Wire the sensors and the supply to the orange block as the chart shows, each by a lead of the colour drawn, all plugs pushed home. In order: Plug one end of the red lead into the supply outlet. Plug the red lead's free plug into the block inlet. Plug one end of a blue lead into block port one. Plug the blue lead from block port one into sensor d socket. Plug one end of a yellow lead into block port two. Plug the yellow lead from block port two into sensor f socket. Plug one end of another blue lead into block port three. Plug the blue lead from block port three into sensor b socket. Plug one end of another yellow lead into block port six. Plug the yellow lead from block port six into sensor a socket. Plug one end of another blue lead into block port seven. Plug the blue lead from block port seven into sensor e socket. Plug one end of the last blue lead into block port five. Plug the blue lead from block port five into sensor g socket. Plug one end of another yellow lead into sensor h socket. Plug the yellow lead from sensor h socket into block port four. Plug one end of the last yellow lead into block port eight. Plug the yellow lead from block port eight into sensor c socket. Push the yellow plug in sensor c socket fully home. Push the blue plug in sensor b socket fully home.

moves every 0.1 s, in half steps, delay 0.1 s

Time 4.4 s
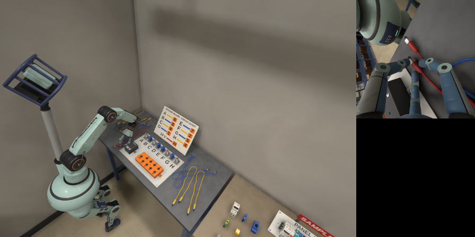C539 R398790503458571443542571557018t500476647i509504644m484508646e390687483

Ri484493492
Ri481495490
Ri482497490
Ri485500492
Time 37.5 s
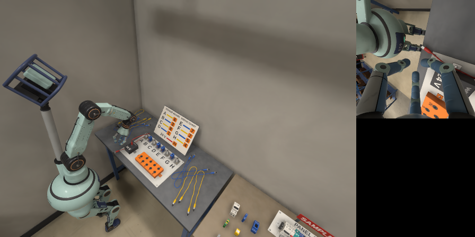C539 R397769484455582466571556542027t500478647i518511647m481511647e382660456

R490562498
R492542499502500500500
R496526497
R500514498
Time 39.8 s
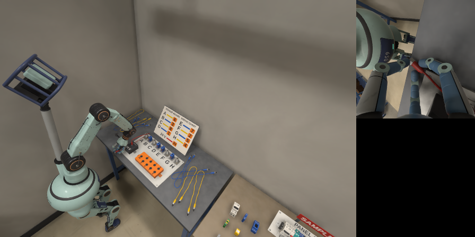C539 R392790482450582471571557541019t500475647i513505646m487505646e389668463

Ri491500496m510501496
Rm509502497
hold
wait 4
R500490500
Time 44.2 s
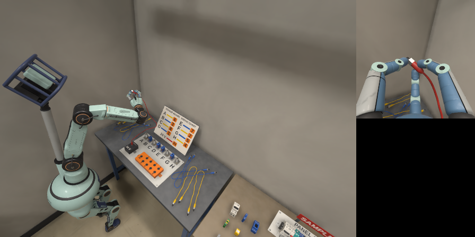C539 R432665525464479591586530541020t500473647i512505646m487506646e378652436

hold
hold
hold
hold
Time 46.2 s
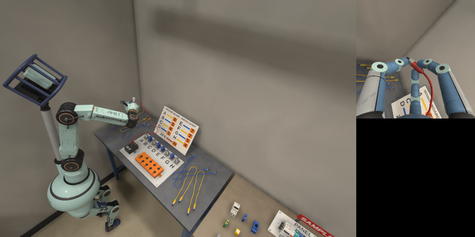C539 R430676506482509598594471520020t500473647i512505646m487506646e360645428

R489492386489500470500
R493494387491500472500
R497496386491500474500
R501502384491498474500
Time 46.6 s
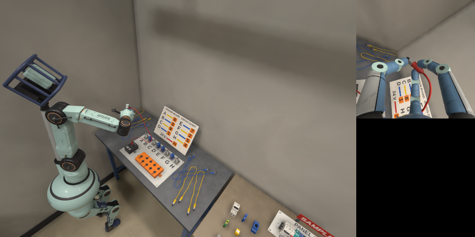C539 R429675480487519597585452521020t500473647i512505646m487506646e352644427

R505512387491496474500
R513524386489494472500
R520536390489494470500
R527554399487492469500
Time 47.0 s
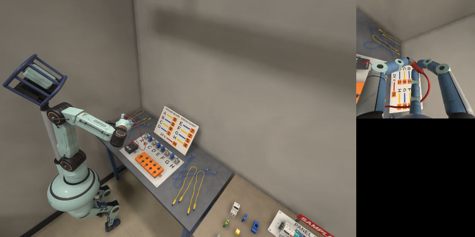C539 R431680456490529595572436527020t500473647i512505646m487506646e358645426

R530572414487490469500
R535590443487490469500
R538606472487488469500
R534612504487488471500
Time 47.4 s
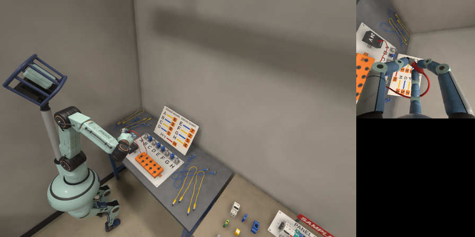C539 R438700442490539592553424538020t500473647i512505646m487506646e370647420

R531614528489490473500
R526612546488490475500
R524610555488490477500
R522608559490488478500
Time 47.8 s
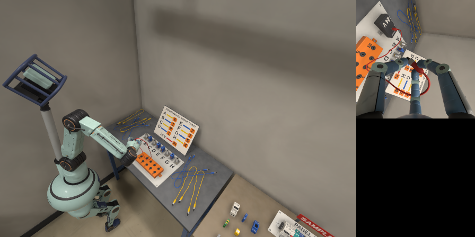C539 R445725451490547588534419547020t500473647i512505646m487506646e380650420

R520608559490488478500
R517610552490486476500
R514612545489484473500
R509610530489480473500
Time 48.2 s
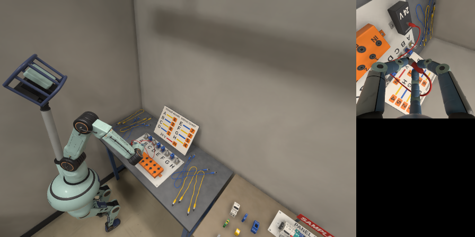C539 R448746461489553584515418554020t500473647i512505646m487506646e389655422

R504602513491480474500
R501584504493488482500
R500560500
R500540500
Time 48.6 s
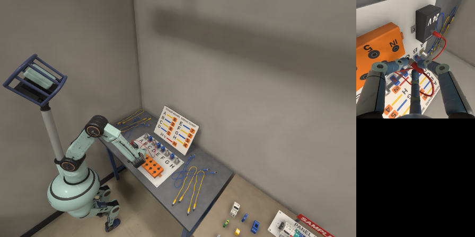C539 R449767464488559580496420559020t500473647i512505646m487506646e400662423

R500526500
R500514500
hold
hold
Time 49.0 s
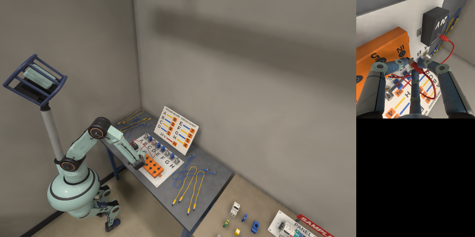C539 R449772464489560579496420560020t500473647i512505646m487506646e404665423

hold
hold
R497510493502500500500
R496518489504500499500
R498516491
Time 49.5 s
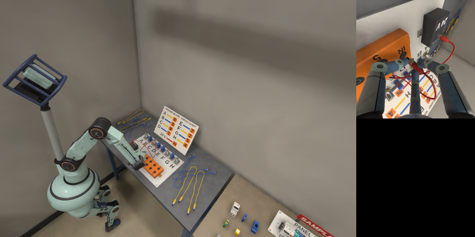C539 R448774463489559580496419559020t500473647i512505646m487506646e406666422

R498510498502500500500
R499508504
R503508507
R503506507
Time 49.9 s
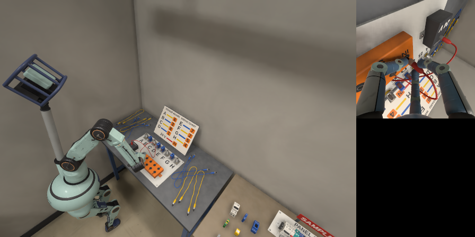C539 R448776463489558581496419558020t500473647i512505646m487506646e407667422

R503506505
R502506502
R500504498
R498502498
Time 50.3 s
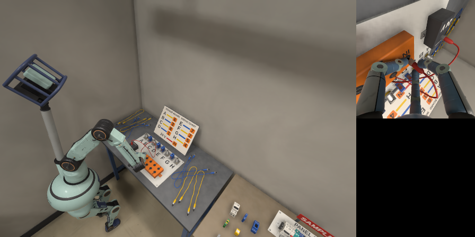C539 R449777464489558581496418558021t500473647i513506646m487507646e408668423

hold
hold
hold
hold
hold
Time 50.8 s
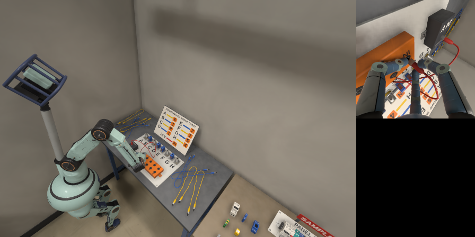C539 R448777464489558581496419558021t500473647i513506646m487507646e408668422

hold
R500502500492500499500
R500502500484500497500
R500500500480500498500
R500502500478500498500
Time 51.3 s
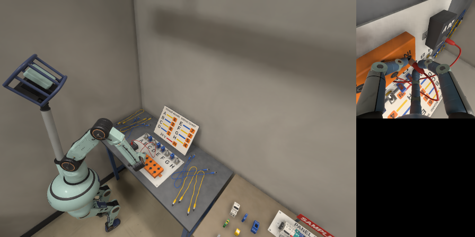C539 R448777463490564576495423564021t500473647i513507646m488508646e405665424

R500506498484500497500
R500510498492500499500
R500508500496500499500
hold
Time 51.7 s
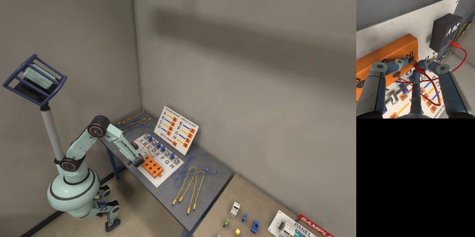C539 R448778463490570570494429570021t500474646i513507646m488509646e403664425

hold
R502504502t500498501
Rt500497501
hold
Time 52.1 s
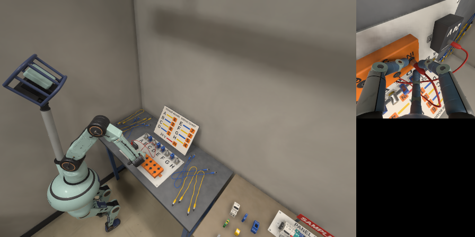C539 R448778463491571570494430571021t500475646i513507646m488509646e402664426

Rt500496501
Rt500495501
Rt500499500i493498497m506497497
R500502502498500502500t500500501i498499499m502499499
R500498502492500501500t500499500i501501500m499501500
R499494504476500498500t500497500i503502500m498502500
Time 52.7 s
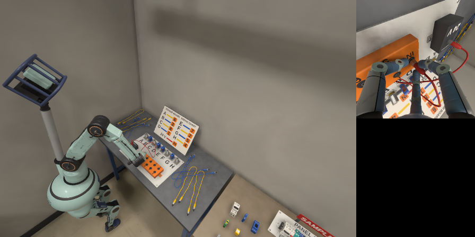C539 R448778463490572569494430571022t500474646i513507646m487509646e402664426

R499494506458500494500i503502500m497502500
R496494509442498493500t500501500
R498492512432498492500t500503500i502502500m497501500
R499492516432500492500i505503500m495502500
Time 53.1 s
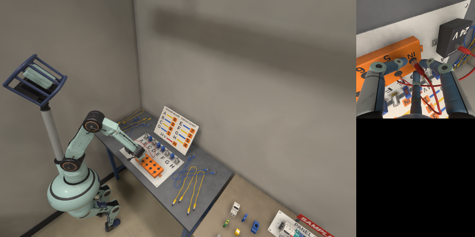C539 R448777464493591540491459591028t500473646i516509646m484511647e390657434

R500496520439500491500i505503500m495502500
R501498516457500492500m496501500
R502498511474500495500
hold
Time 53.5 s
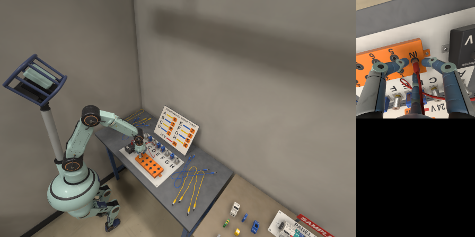C539 R448776466500600503490497599033t500475646i521512646m479513647e387657440

Rm499500500
hold
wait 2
R500500498t500504500i496498500m504497500
R501500496
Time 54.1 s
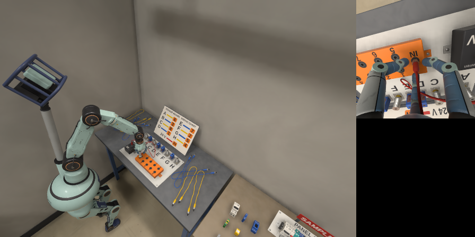C539 R448776466500600501490499600033t500476646i521512646m479513647e387657441

Rt500504500i496498500m504497500
R500500500498500500500t500504500i496498500m505497500
R500500500t500504500i496498500
Rt500504500i496498500m505497500
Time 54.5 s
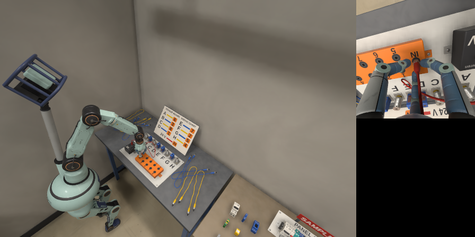C539 R448776466500600500490500600021t500481646i516509647m484509647e387657441

R500502500t500504500i496497500m505497500
Rt500504500i496497500m505497500
R500502500t500504500i500499500m505497500
R500504500t500504500i501501499m501500499
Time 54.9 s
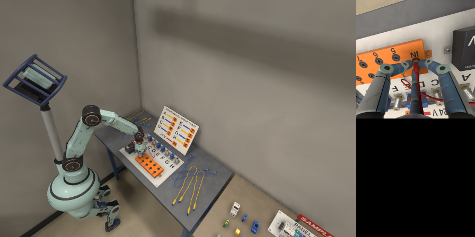C539 R448776466500600500490500600012t500486646i514507647m488506647e387657441

R498506498t500504500i501501499
R498508498t500505497i491496496m509495495
R500510498t500517490i475486485m525486484
R500510498t500526481i464480470m536479468
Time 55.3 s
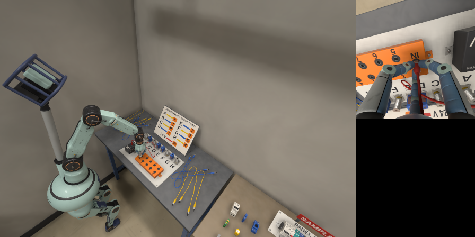C539 R448778465500600500490500600008t500490645i513507646m490505646e388657441

R502512500t500529478i462479465m538478463
R502514502
R498514502t500527480i465478467
R495516503
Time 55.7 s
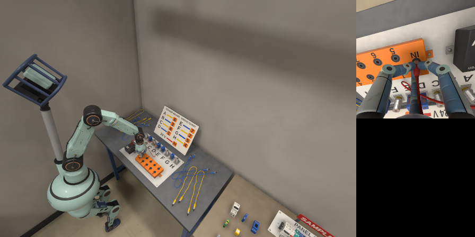C539 R449778466501600500490500600005t500491644i510507644m491504645e388658441

R494516501
R492518497
R495518493
R497518493
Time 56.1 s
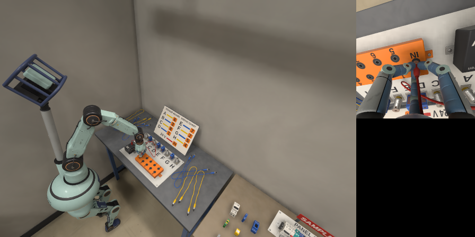C539 R449778466501600500490500600005t500491644i510507644m490504645e388658441

R499520496
R500516500
R498514500
hold
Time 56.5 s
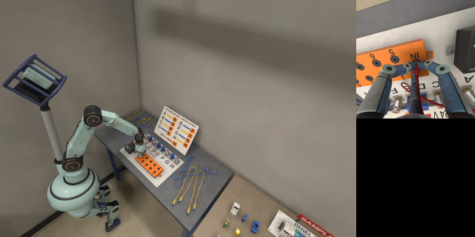C539 R449779466501600500490500600005t500491644i510507644m490504645e389658441

R496512499
R496510499
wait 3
R496506499t500524483i468480472m535482469
R496502499t500509493i483489488m519491486
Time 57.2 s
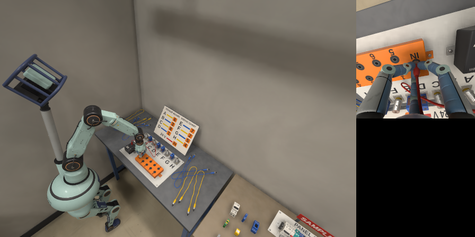C539 R449779466501600500490500600005t500491644i510507645m490503646e389658441

R498500500t500491500i504501499m497504498
R498500498t500485502i512505502m489509501
R500498498t500484503i513507502m488512502
R500494500t500490502m488511502
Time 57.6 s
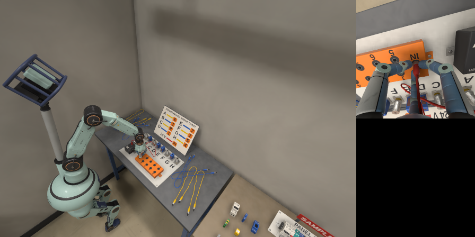C539 R448779466500600500490500600027t500477646i519511646m482510646e388658441

Rt500497501i504502501m495503501
R500496500t500501500i500500501m500499500
Ri499499500m502498500
hold
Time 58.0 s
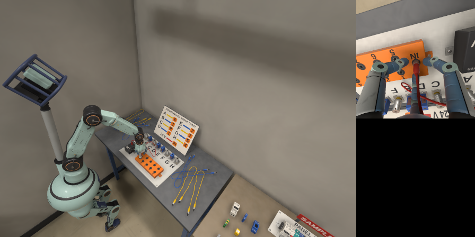C539 R448778466500600500490500600035t500475647i522513647m478513647e388658441

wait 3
R500498502t500505500i496498500m504497500
R500496502
R500496500t500505500i496498500m505497500
Rt500505500i495498500m505498500
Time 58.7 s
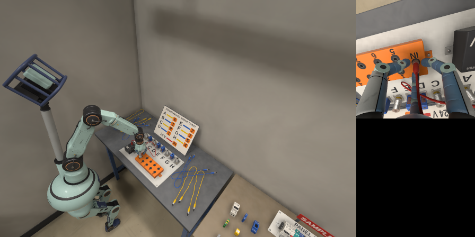C539 R448777466500600500490500600026t500480647i519510647m482510647e388657441

Rt500505500i496498500m505498500
R500502500t500505500i496497500m505497500
Rt500505500i496497500m505497500
R500502500t500505500i495497500m505497500
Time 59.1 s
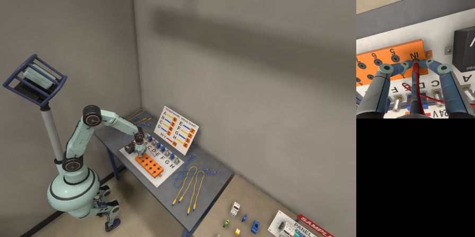C539 R448778466500600500490500600014t500486647i514508647m487508647e388657441

R500502500t500505500i495498500m501499500
R500504500t500501500i499500499m502499499
Rt500513493i483490489m519489489
R500506500t500525484i469482475m533481474
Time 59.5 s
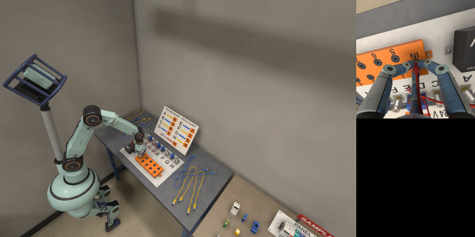C539 R448778466500600500490500600009t500489647i512507646m488507647e388658441

R498510500t500529480i465480470m536479468
R498512498t500525484i468483475m532481473
R500514500t500527481i466481471m535480469
R502516502t500530478i463479466m538478464
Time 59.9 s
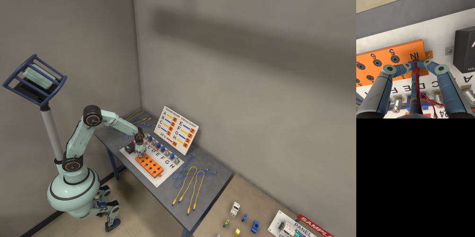C539 R448779466501600500490500600007t500490646i511506646m489506646e388658441

R500518500t500531477i462479464m539478462
hold
R498518500
hold
R500516502
R500514502
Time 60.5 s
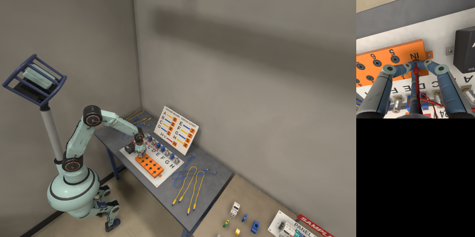C539 R448779466501600500490500600006t500491645i511506645m489505646e388658441

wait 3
R500508502t500527480i465480469m536480467
R500502502t500513491i480489485m521489484
R500500500t500495499i500501498m500501497
R500498500t500489501i508505501m492505500
R500496500t500488502i509506502m491506501
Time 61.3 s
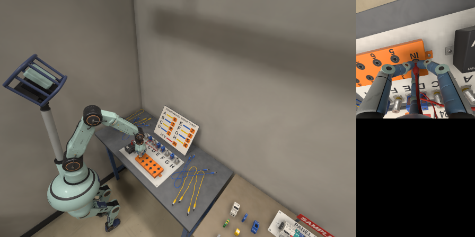C539 R448779466500600500490500600011t500487645i512506645m488506645e388658441

R500490500i508506502m492506502
R500474500t500498501i503503501m497502501
R500454500t500501500i500501500
R500426500i499499500m501499500
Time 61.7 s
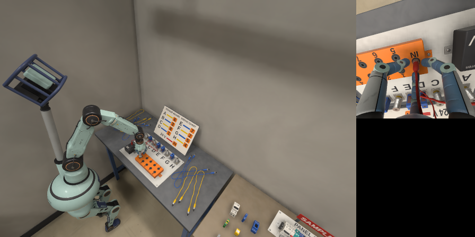C539 R448776466500600500490500600030t500477647i520512647m480512647e387657441

R499402504500498500500
R499390516499488496500
R496398532496474491500
R494428556493456484500
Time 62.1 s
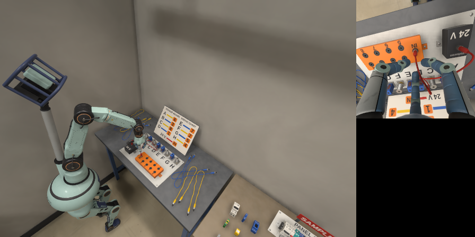C539 R448753468503600499484501599027t500478647i519511647m481511647e374650436

R494462578490442478500
R492486596488438475500
R490496606490440478500
R489500614491442480500
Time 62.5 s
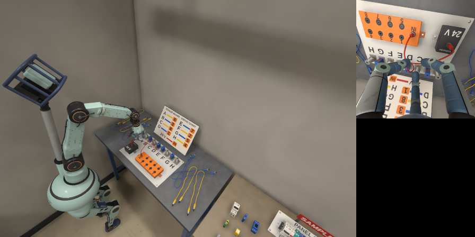C539 R447745486520598496446514583027t500478647i519511647m481511647e371650440

R489500616493446480500
R490502618493448480500
R490502618493448480500
R490502618493450480500
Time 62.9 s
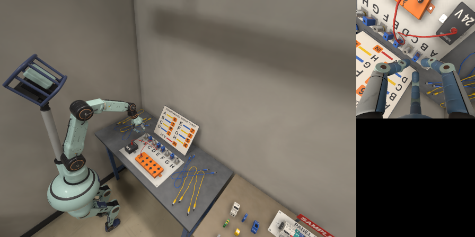C539 R445745512535594501421529553027t500478647i519511647m481511647e373654450

R490504618493450480500
R491508616493448480500
R493516615494446479500
R494528611494444479500
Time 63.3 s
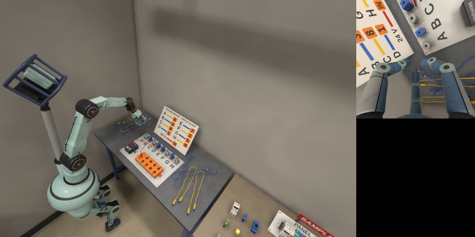C539 R443745538546588511412544517027t500479647i519511647m481511647e374660462

R493544604492442478500
R494564588492442478500
R496582575492442478500
R500592557494444479500
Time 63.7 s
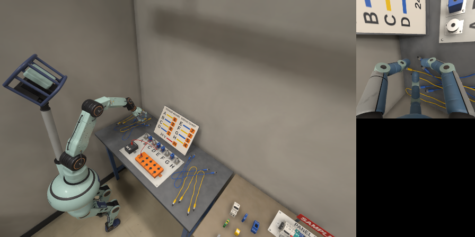C539 R441756560552581527422558477027t500479647i519511647m481511647e376669473

R503594541495450481500
R502582525498468489500
R504562511501488496500
R506544503
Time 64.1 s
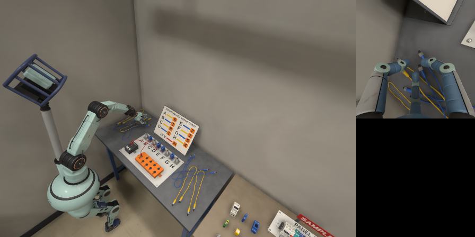C539 R441774569551577539439564453027t500479647i519511647m481511647e380677480

R504530501500500500500
R502516500
hold
hold
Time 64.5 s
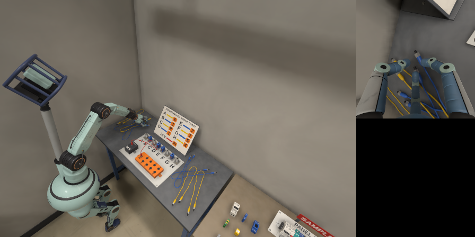C539 R441780570551577539440564453027t500479647i519511647m481511647e381679482

hold
hold
R510516510500504500500
R519532518500506500500
R516536513500504500500
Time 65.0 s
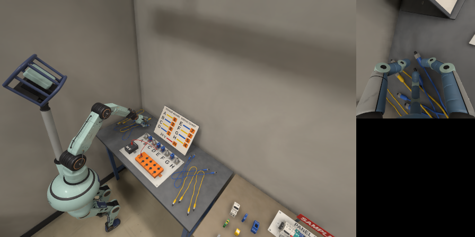C539 R443783572551577538438564454027t500479647i519511647m481511647e382683484

R509530506
R504522503
R504520503
R504516503
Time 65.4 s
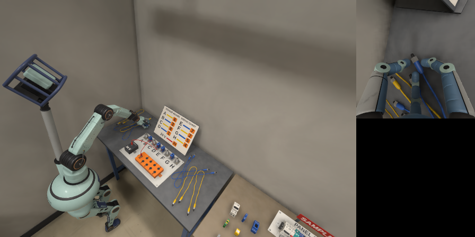C539 R444788572552577538438564455027t500479647i519511647m481511647e383686486

R502512502
R502512500
Ri501504501m499503501
Rm499504501
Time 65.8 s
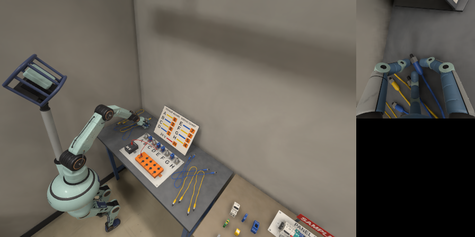C539 R445789573552576538438564455024t500479647i518507645m482508645e384688487

Ri501506502m499505502
Rm499506502
Rt500497500i492498501m508498501
Ri484494495m516494495
Ri486495495m515496495
Ri491499497m510500497
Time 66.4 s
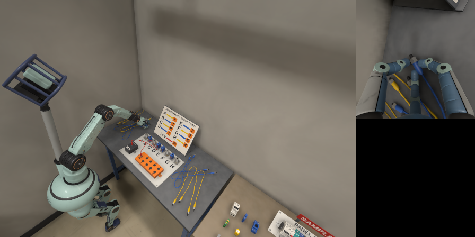C539 R445790573552577538438564455018t500476647i513504646m487504645e384688487

Ri491501497m509503498
Rm508503498
hold
hold
